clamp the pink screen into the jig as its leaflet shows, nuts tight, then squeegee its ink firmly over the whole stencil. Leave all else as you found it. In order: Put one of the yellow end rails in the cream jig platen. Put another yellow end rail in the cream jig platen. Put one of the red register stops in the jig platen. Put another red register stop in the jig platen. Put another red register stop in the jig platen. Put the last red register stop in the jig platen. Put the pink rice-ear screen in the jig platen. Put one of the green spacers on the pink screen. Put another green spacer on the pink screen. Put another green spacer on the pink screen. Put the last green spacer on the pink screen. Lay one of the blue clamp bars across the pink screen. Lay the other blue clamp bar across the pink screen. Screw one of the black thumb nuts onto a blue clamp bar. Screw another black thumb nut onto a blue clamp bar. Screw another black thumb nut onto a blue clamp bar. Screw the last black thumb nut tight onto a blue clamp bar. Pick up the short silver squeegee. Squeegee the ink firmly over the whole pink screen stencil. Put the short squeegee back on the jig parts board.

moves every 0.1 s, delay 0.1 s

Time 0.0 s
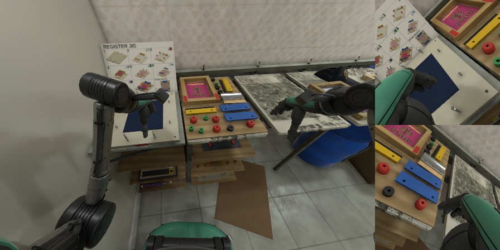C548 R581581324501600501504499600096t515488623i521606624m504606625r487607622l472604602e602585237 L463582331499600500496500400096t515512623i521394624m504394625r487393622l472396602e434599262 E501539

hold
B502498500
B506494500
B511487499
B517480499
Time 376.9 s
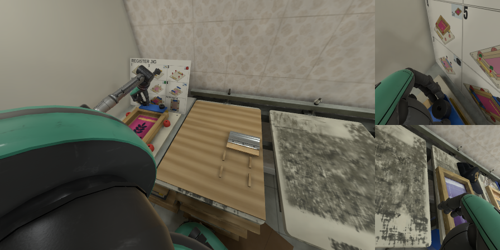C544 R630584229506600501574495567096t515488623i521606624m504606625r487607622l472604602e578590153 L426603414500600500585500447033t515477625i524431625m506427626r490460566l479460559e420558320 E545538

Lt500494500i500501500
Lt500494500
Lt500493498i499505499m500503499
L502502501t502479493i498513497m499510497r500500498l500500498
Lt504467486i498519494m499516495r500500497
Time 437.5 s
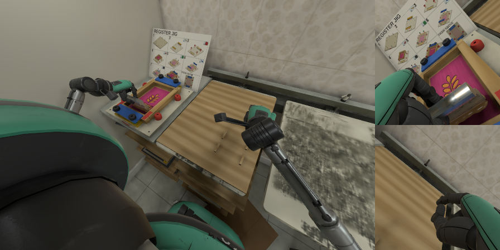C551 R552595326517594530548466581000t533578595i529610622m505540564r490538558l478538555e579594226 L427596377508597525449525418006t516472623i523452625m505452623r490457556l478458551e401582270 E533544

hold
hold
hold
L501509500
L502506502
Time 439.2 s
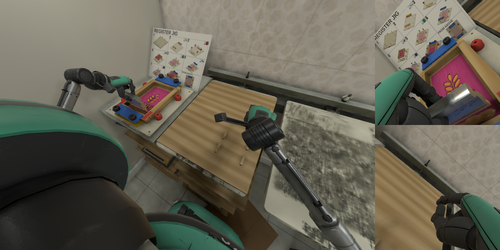C551 R552595326518594530548466581000t533578595i529610622m505540564r490538558l478538555e580594225 L427591376503598519449517416005t514472623i523453625m505452623r490457556l478458551e399578273 E533544

L504501502490500506500
L503502503491500506500
L503505502494500504500
L503506502497500502500
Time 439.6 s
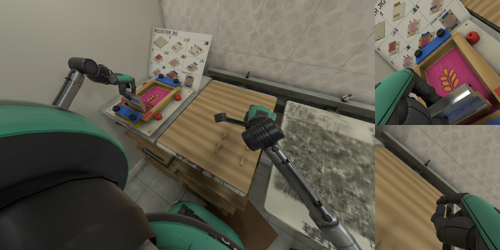C551 R552595326518594529548466581000t533578595i529610622m505540564r490538558l478538555e580594225 L427591376494600506449502414005t514472623i523453625m505452623r490457556l478458551e396571280 E533544

L503505501
hold
hold
L502501501t504469488m499514491
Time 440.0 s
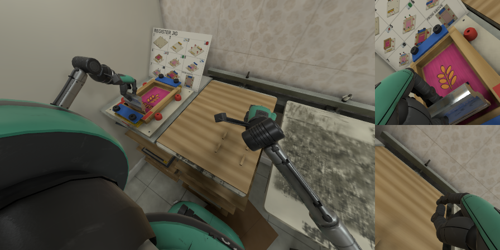C551 R552595326518594529548466581000t533578595i529610622m505540564r490538558l478538555e580594225 L427592376492600503449499414005t514472623i523453625m505452623r490457556l478458551e396570281 E533544

L502503501
L502505501
L503505501
L503504501
hold
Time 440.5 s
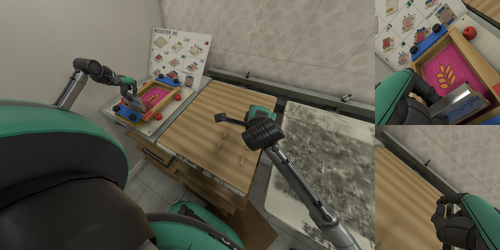C551 R552595326518594529548466581000t533578595i529610622m505540564r490538558l478538555e580594225 L427594376492600503449499414005t515472623i523453625m506452623r490457556l478458551e396571281 E533544

L502502501
L503502502503500498500
L504502504506500496500
L505501505509501495500
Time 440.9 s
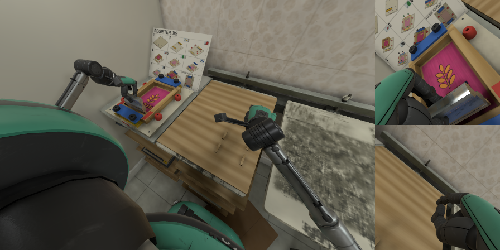C551 R552595326518594529548466581000t533578595i529610622m505540564r490538558l478538555e580594225 L427595377493600505449500414005t515472623i523453625m506452623r490457556l478458551e396571280 E533544

L506502506510500494500
L507503508509500494500
L509503511508500495500
L510503513507500496500
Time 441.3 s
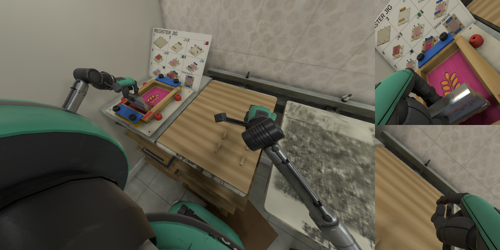C551 R552595326518594529548466581000t533578595i529610622m505540564r490538558l478538555e580594225 L429595379501598517449516415005t515472623i523453625m506453623r490457556l478458551e399577276 E533544

L511502514505500496500
L511501515503500498500
L512500515502500499500
L512499516
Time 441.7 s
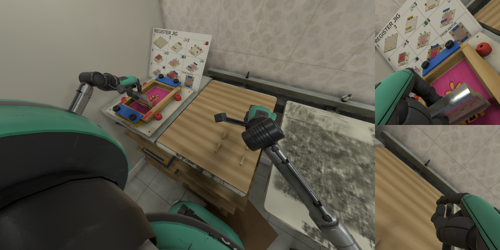C551 R552595326518594530548466581000t533578595i529610622m505540564r490538558l478538555e580594225 L433595385506597525450525417005t515472623i523453625m506453623r490457556l478458551e401579277 E533544

L512499515
L512499515
L512500515
L512501516
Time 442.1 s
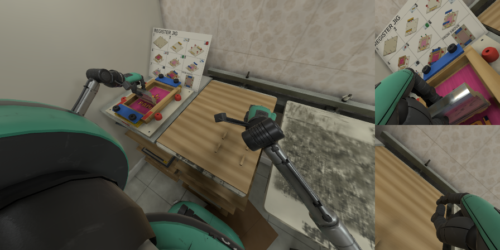C551 R552595326518594529548466581000t533578595i529610622m505540564r490538558l478538555e580594225 L436595390507596526450525417005t515472623i523453625m506453623r490457556l478458551e402578283 E533544

L512502516
L513503516
L513503516
L513503516
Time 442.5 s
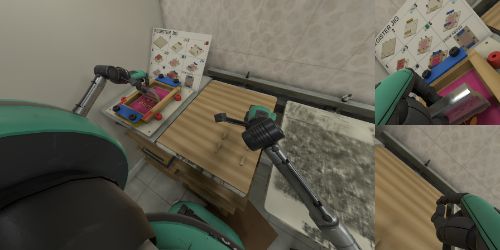C551 R552595326518594530548466581000t533578595i529610622m505540564r490538558l478538555e580594225 L440595397506596526450526417005t515472623i523453625m506453623r490457556l478458551e403576289 E533544

L512502515
L512501515
L512500516t504469488m499515490
L512499516
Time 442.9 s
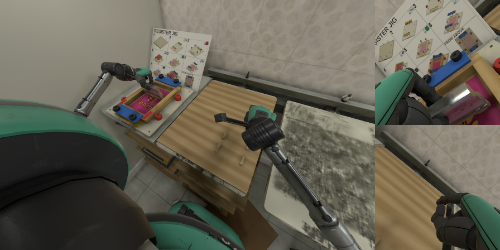C551 R552595326518594530548466581000t533578595i529610622m505540564r490538558l478538555e580594225 L444595402506596526450525417005t515472623i523453625m506453623r490457556l478458551e405573295 E533544

L512499514
L509499508
hold
L503500501
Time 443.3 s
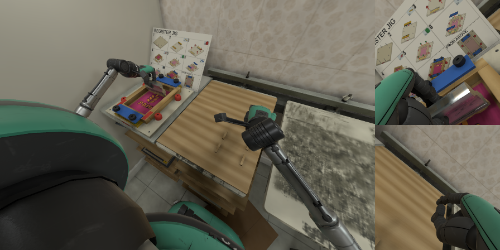C551 R552595326518594529548466581000t533578595i529610622m505540564r490538558l478538555e580594225 L447595407506596526450525417005t515472623i523453625m505453623r490457556l478458551e407571299 E533544

hold
L503499501 B500500500
L504494502
L506489504500501499500
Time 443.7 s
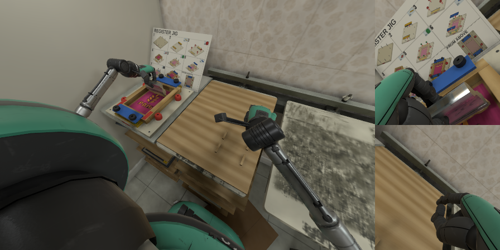C551 R552595326518594530548466581000t533578595i529610622m505540564r490538558l478538555e580594225 L447594407506596526450526417005t515472623i523453625m505453623r490457556l478458551e407571299 E533544

L511490510498501500500
L516493515496501502500
L517496519494500504500
L516499520494500504500
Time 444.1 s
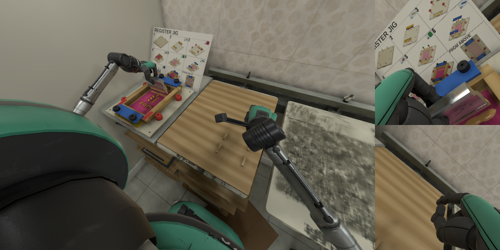C551 R553595325518594529548466581000t533578595i529610622m505540564r490538558l478538555e581593224 L450591410506597524449523417005t515472623i523453625m505453623r490457556l478458551e409567303 E533544

L513503517495500503500
L510507512497500502500
L506506506
hold
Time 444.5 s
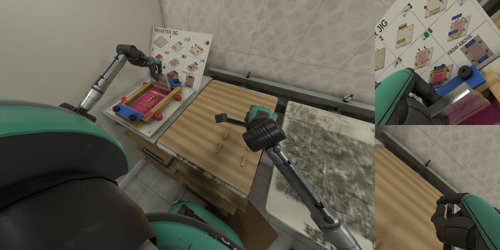C551 R553595325518594529548466581000t533578595i529610622m505540564r490538558l478538555e580594224 L455591416502599517449515416005t515472623i523453625m505453623r490457556l478458551e416565312 E533544

L502501501
hold
L502502501
L503506502499500501500
L503511502499501501500
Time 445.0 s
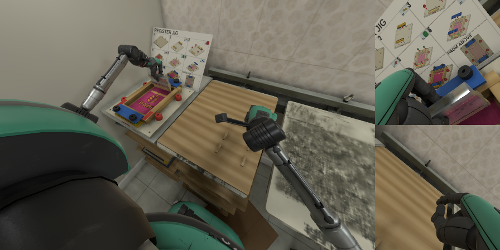C551 R553595325518594529548466581000t533578595i529610622m505540564r490538558l478538555e580594224 L455592416501599517449515416005t515472623i523453625m505453623r490457556l478458551e416565312 E533544

L503514502498501501500
L503514502
L503514502498500502500
L503517502
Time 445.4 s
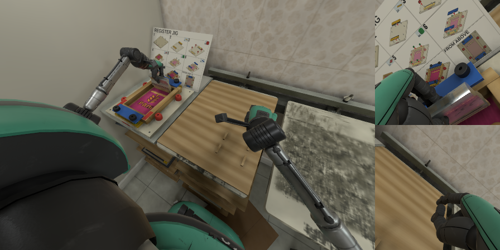C551 R553595325518594530548466581000t533578595i529610622m505540564r490538558l478538555e580594224 L455595417501599516448514416004t515472623i523453625m505453623r490457556l478458551e418566313 E533544

L504516502498501502500
hold
L503515502t504467487i495516492m499512493
hold
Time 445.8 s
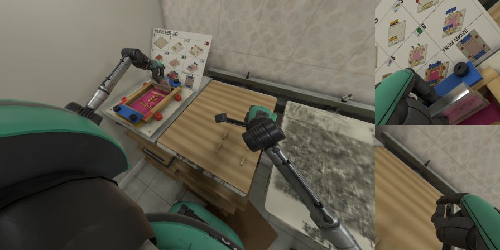C551 R552595326518594530548466581000t533578595i529610622m505540564r490538558l478538555e580594225 L455595418499599516447513416004t515472623i523454624m505453622r490457556l478458551e419566315 E533544

L503516501
L503515501498500500500
L501515498
L499515495
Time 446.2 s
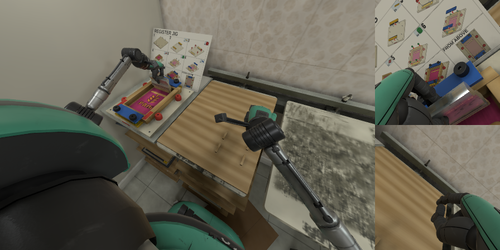C551 R552595326518594530548466581000t533578595i529610622m505540564r490538558l478538555e580594225 L455596418499599516447513416004t515472623i523454624m506453622r490457556l478458551e419566315 E533544

L498515493
L498515492
L497515491
L496514490
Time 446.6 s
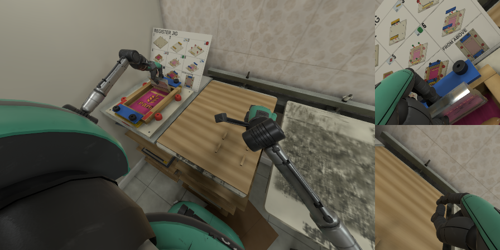C551 R552595326518594530548466581000t533578595i529610622m505540564r490538558l478538555e580594225 L453596415500599517447514416005t515472623i523453625m506452622r490457556l478458551e416566312 E533544

L496514490
L496515491
L496515491
L496515491
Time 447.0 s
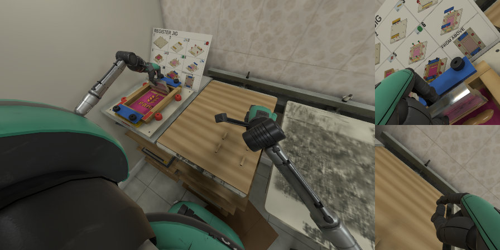C551 R552595326518594530548466581000t533578595i529610622m505540564r490538558l478538555e580594225 L451596412500598517447515416005t515472623i523453625m506452622r490457556l478458551e412566309 E533544

L496515491
L496515492
L495515492
L495515491
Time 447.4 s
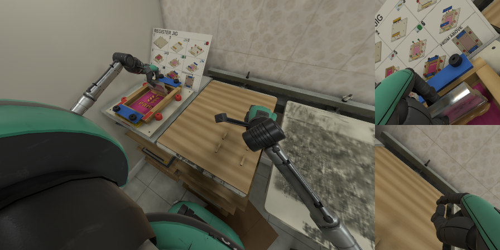C551 R552595326517594530548466581000t533578595i529610622m505540564r490538558l478538555e580594225 L449596409500598518447515416005t515472623i523453625m506452622r490457556l478458551e409565306 E533544

L495515491
L496515491
L496515491
L496515491
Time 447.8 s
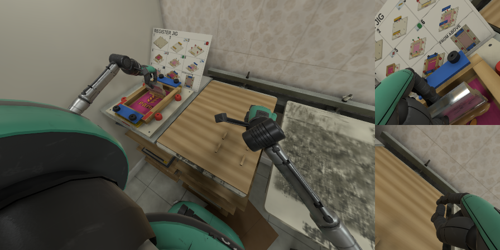C551 R552595326517594530548466581000t533578595i529610622m505540564r490538558l478538555e580594225 L447596406500598518447515416005t515472623i523453625m506452622r490457556l478458551e406565303 E533544

L495515491
L495515491
L495515491
L495515491
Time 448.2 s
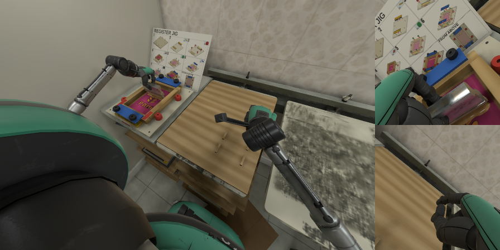C551 R552595326517594530548466581000t533578595i529610622m505540564r490538558l478538555e580594225 L445596403500598518447515416005t515472623i523453625m506452622r490457556l478458551e404566300 E533544

L495515491
L495515491
L495515491
L495515491
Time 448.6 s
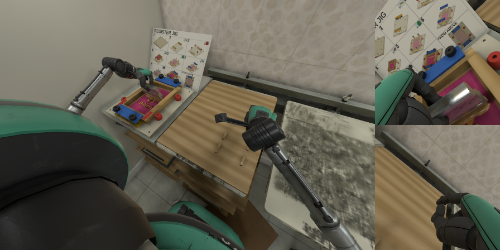C551 R552595326517594530548466581000t533578595i529610622m505540564r490538558l478538555e580594225 L443596400500598518447515416005t515472623i523453625m506452622r490457556l478458551e402568297 E533544

L495515490
L495514490
L495515491
L496515491
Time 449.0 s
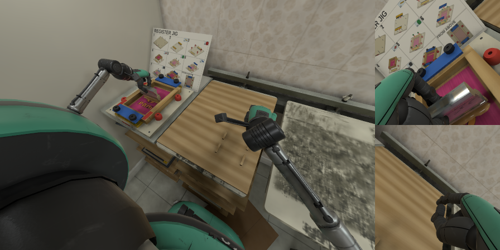C551 R552595326517594530548466581000t533578595i529610622m505540564r490538558l478538555e580594225 L441596396500598518447515416005t515472623i523453625m506452622r490457556l478458551e401569294 E533544

L495514491
L495514490
L495514490
L495514491
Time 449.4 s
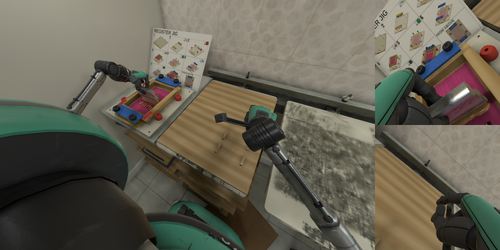C551 R552595326517594530548466581000t533578595i529610622m505540564r490538558l478538555e580594225 L439596393500598518447515416005t515472623i523453625m506452622r490457556l478458551e401571291 E533544

L495514491
L495514491
L495514490
L495514490
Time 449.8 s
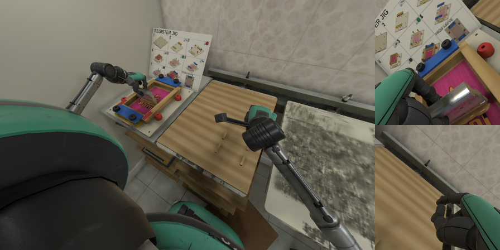C551 R552595326517594530548466581000t533578595i529610622m505540564r490538558l478538555e580594225 L437596390500598518447515416005t515472623i523453625m506452622r490457556l478458551e400572288 E533544

L495514491
L495514491
L495514491
L495514490
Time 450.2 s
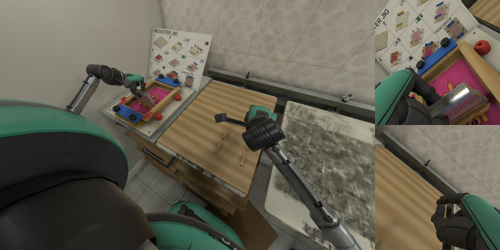C551 R552595326517594530548466581000t533578595i529610622m505540564r490538558l478538555e580594225 L435596387500598518447515416005t515472623i523453625m506452622r490457556l478458551e400574284 E533544

L494514490
L495514490
L495513491
L495513491
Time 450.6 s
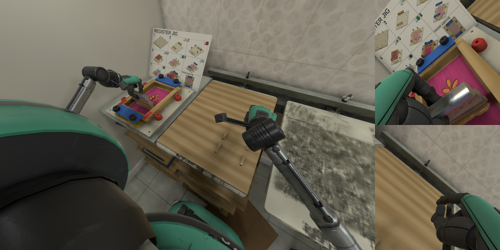C551 R552595326517594530548466581000t533578595i529610622m505540564r490538558l478538555e580594225 L432596384500598518447515416005t515472623i523453625m506452622r490457556l478458551e399575281 E533544

L495514491
L495513490
L494513490
L494513490
